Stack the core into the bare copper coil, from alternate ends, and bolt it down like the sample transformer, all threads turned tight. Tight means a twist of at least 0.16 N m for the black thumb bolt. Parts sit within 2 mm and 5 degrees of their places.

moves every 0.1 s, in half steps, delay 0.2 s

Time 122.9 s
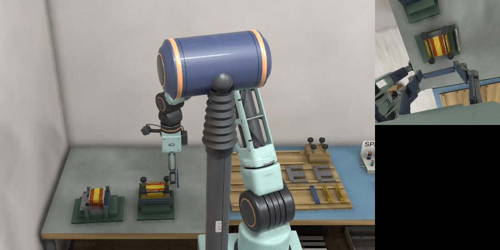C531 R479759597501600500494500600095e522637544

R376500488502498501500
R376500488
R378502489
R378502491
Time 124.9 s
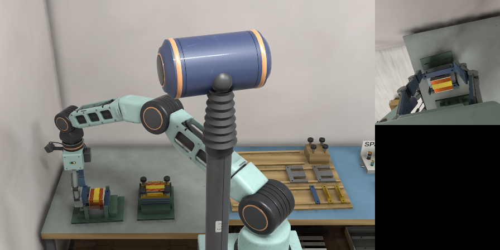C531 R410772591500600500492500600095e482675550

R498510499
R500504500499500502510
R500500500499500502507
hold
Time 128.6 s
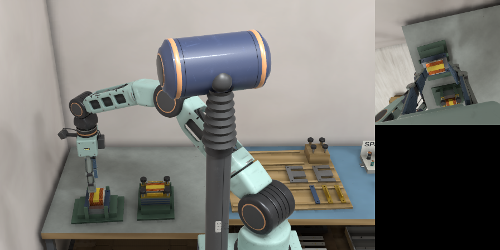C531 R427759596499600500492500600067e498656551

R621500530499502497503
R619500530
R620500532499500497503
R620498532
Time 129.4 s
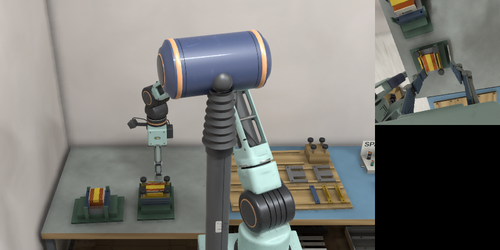C531 R481759609499600500493500600080e526640550

R617500531499500497503
R620498532498502499500
R621500530500502500503
R621500530
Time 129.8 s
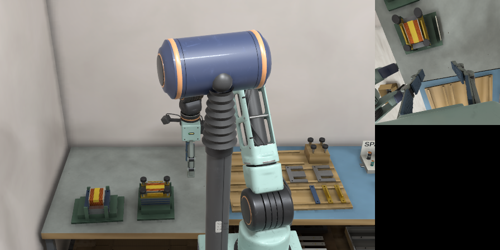C531 R507759615499600500493500600086e538637551

R619500531501500498503
R620500534
R619500531501502498503
R619500530
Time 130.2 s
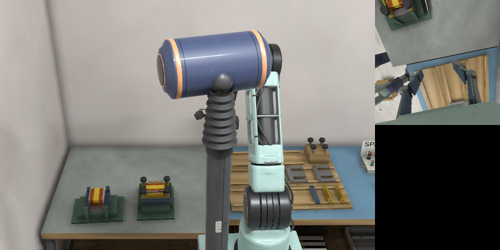C531 R534759622499600500493500600092e549638553

R619500531500500500503
R620500532
R620504532501502498503
R613518529e539532527
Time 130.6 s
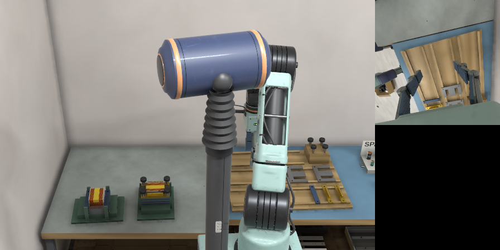C531 R561759629499600500494500600098e560642556

R605534528
R580556521
R549572512
R521562506501500498500
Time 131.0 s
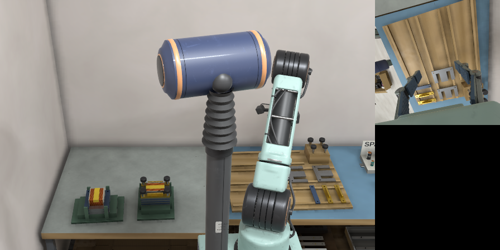C531 R585764635500600500495500600102e570650563

R506544502
R500520500
hold
R500500500
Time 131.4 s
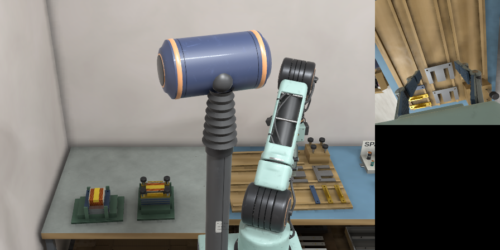C531 R590776636500600500495500600102e572656567

hold
R500502500
R500514500
R500528500
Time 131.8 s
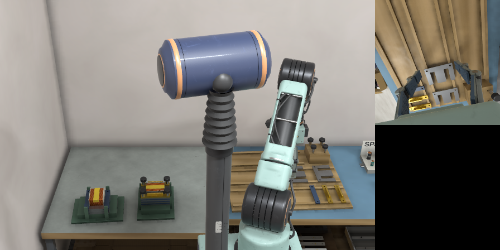C531 R590776636500600500495500600102e572655567

R500532500
R499528502
R500518500
hold
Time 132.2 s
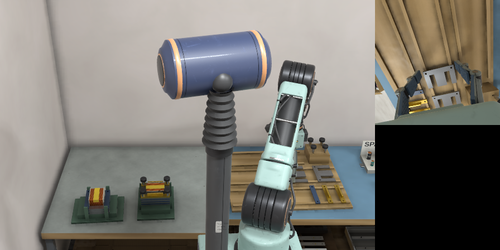C531 R590783636500600500495500600102e573659569

hold
R500500500500500500485
hold
hold
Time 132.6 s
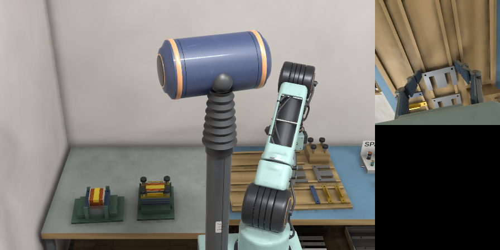C531 R590783636500600500495500600102e573659570

hold
hold
hold
hold
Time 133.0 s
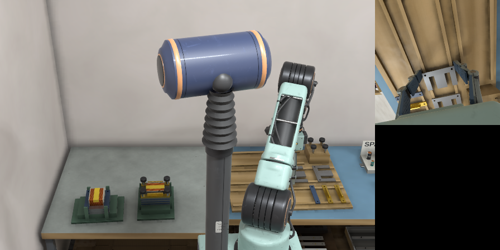C531 R590784636500600500495500600096e573659570

hold
R500480500
R497456501500502500500
R490426498500506500500
R477408493500514500500
R446410484500534500500
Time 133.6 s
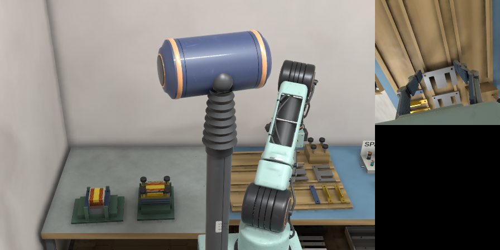C531 R589777636500600500496500600096e571654566

R416426473498552499500
R399458469498562499500
R394484469498566499500
R392498468498568499500
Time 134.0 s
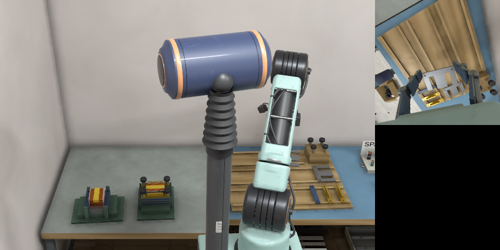C531 R575760632500600501526499597096e559643558

R393500466498568499500
R393498466498566499500
R393498466500566500500
R390500468500568500500
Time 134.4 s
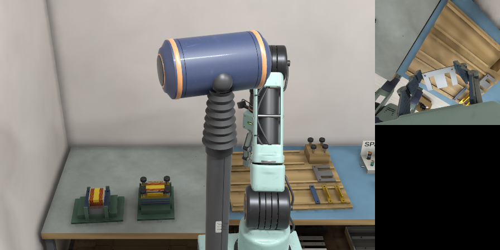C531 R551759625501600500570500571096e546638553

R393500466498568499500
R394498469499568502500
R393498466499568502500
R391498466500568500500
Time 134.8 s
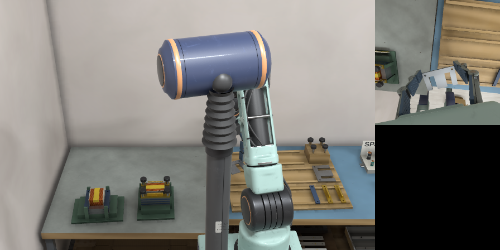C531 R527759618501600500596500527096e533636548

R390500468498568499500e437504479
R392500468498568499500
R392500468500568500500
R393500466500568500500
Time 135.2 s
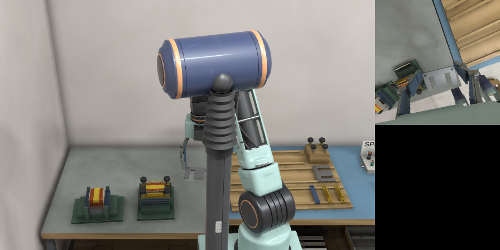C531 R503759611500600499597500475096e520637543

R391498466499568502500
R392498468499568502500
R392500468502568501500
R390502468502568501500
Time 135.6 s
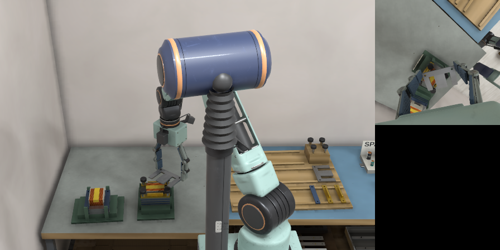C531 R479759604500600499572500430096e508640537

R395504467500566500500
R406518471499560502500
R421536477501550503500
R452542486501532503500
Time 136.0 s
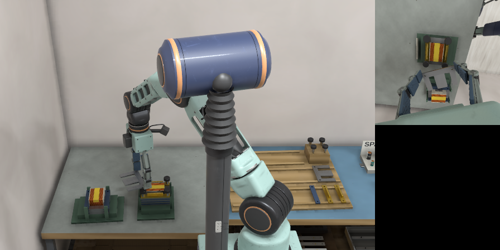C531 R455760597500600500529500404096e494647532

R479536494499514502500
R496520499499504502500
hold
hold
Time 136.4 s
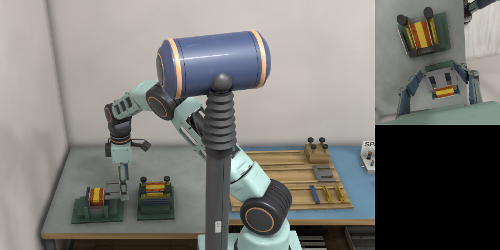C531 R446768594499600500509500400096e488652532

R500498500
R500502500
R496512499
R495524496501500498500
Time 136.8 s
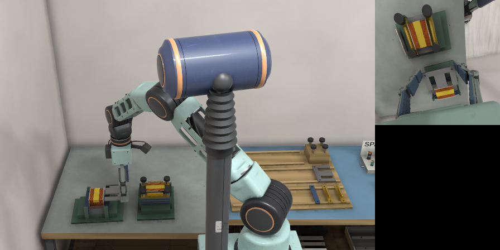C531 R446769594499600500509500400096e488652532

R497530497
R498528499
R496516500
R490504498
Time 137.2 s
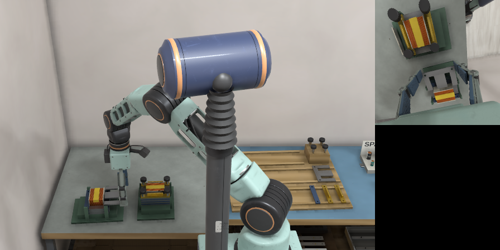C531 R445774593500600500509500400096e486655533

R482498497
R478498496
R474500497
R471500498
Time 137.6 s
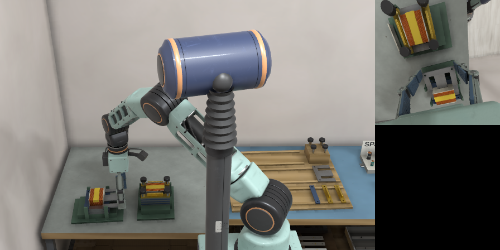C531 R442775593500600500509500400096e484657533

R475500497
R484498498
R490500498
R494500500500500500510
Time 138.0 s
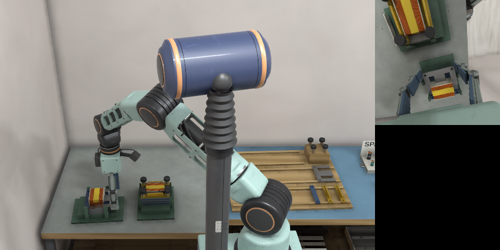C531 R437775593500600500509500400096e482659533

R498500499500500500506
hold
hold
hold
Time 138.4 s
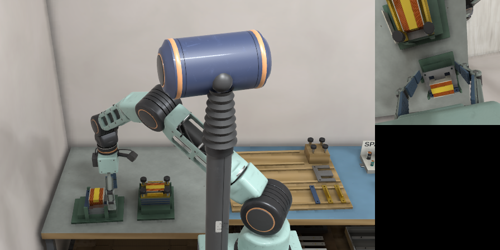C531 R436775592500600500509500400102e482660533

hold
R500482500
R504462501500498500500
R518438503500490500500
R539428504500480500500
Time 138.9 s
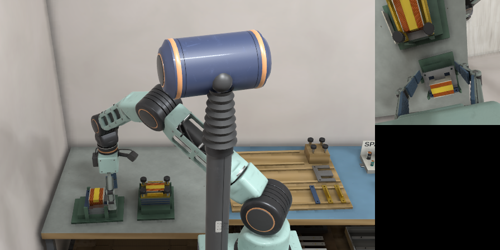C531 R436773593500600500509500400102e483658532

R574442506499462502500
R605466509498444499500
R621486513498438499500
R622496511498436499500
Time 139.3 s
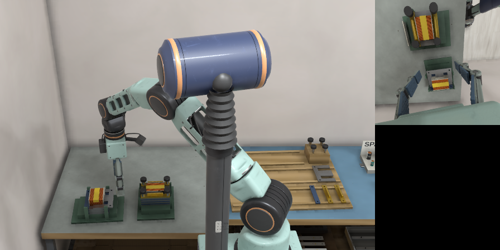C531 R448760593499600501531501405102e496645531

R624500512500436500500
R622500511501436498500e562468506
R622500511499436497500e560474505
R622500511499436497500e561478508
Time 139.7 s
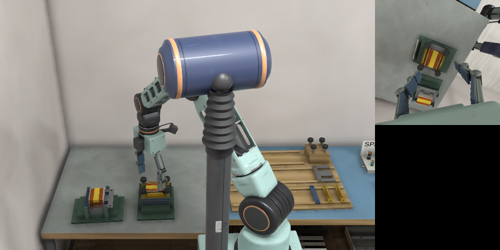C531 R475759596499600501572501430102e511636534

R623500514498436499500e561480508
R622500511498434499500
R622500511501434498500
R622500511501436498500
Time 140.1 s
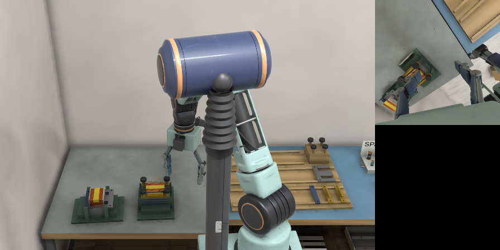C531 R502759598499600500596501472102e525632535

R619498512500436500500
R621500513500434500500
R622500511501436498500
R620500511501436498500
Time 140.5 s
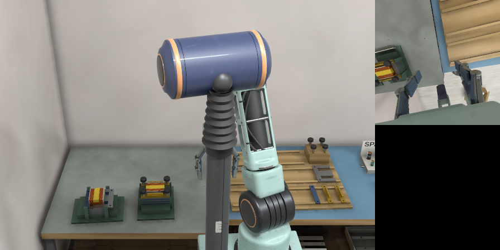C531 R529759601499600500598501522102e538630537

R621500513501434498500
R623500514501434498500
R621500513501436498500
R619500512500436500500
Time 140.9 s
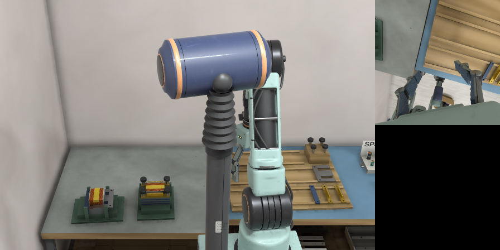C531 R556759603499600500575500566102e549630539

R622502511500434500500
R621504513501436498500
R615516511501438498500
R605534509501442498500e556530532
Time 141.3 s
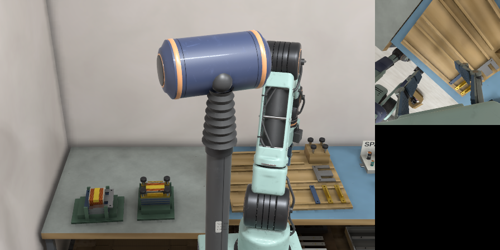C531 R584759606499600500536501593102e562634544

R580556509503458499500e548536537
R549570506503474499500
R523562502501486498500
R506544500
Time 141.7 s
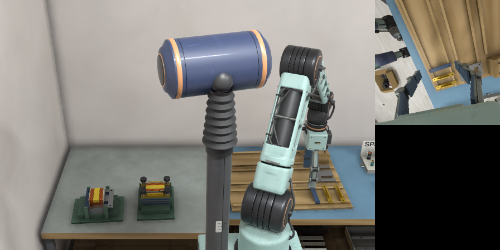C531 R604768607499600500499500600102e573641551

R500522500
hold
hold
hold
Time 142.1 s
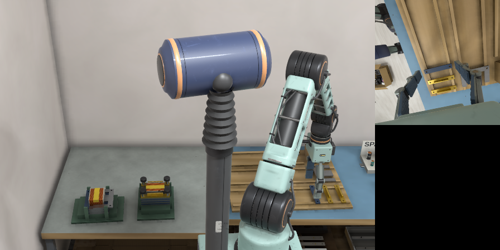C531 R606776608500600500495500600102e575644554

R499508497
R499518497
R499524497
R501526498
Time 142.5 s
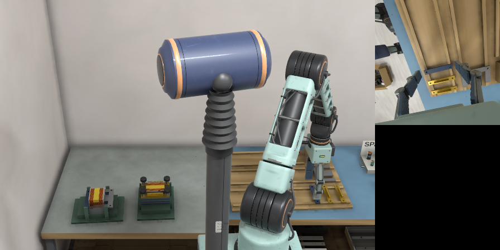C531 R606778607500600500495500600102e576645555

R500522500
R499516502
R500510500
hold
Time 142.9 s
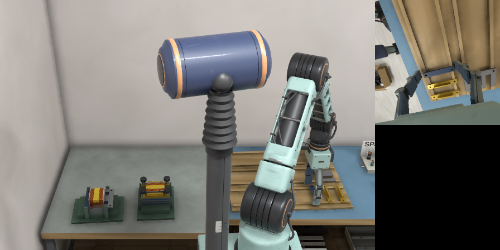C531 R606783607500600500495500600102e577647557

R500502500
R500500500500500500484
hold
hold
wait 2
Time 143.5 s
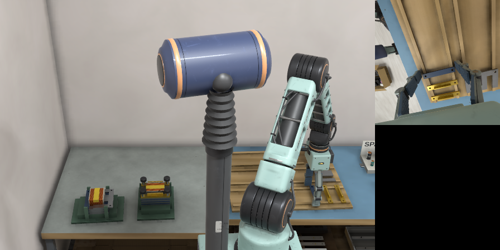C531 R606784607500600500495500600102e577648557

hold
hold
hold
hold
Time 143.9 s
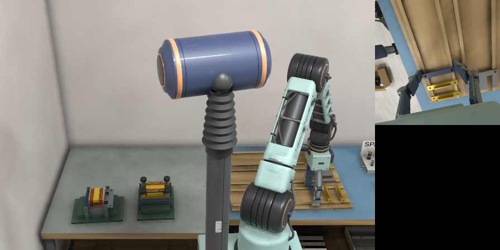C531 R606784607500600500495500600096e577648557

hold
R499484502
R497462501
R492434499500504500500
R479416499500510500500
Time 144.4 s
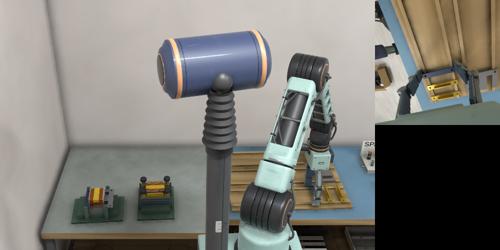C531 R606781607500600500495500600096e576646556

R451412494500526500500
R420424491498542499500
R397450491498554499500
R385478489497560501500
